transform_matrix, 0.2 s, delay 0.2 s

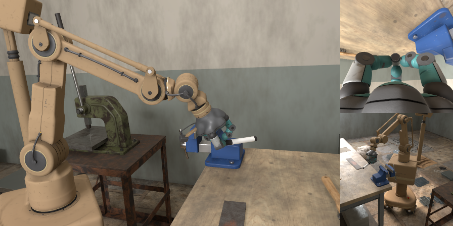R 561 -262 1033, 51 -8 -86, 58 77 27, 13, tips 0 -20 109, 17 10 110, -10 6 103. Camera 76 -1002 1361, 37 89 -25, 91 -40 -7
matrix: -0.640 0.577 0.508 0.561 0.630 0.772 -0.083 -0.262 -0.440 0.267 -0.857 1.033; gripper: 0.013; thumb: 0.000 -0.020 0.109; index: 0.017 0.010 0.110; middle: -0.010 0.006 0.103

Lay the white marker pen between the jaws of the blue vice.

matrix: -0.796 0.315 0.517 0.532 0.407 0.911 0.070 -0.246 -0.449 0.266 -0.853 1.037; gripper: 0.000; thumb: 0.000 -0.016 0.106; index: 0.009 0.006 0.102; middle: -0.012 0.007 0.105
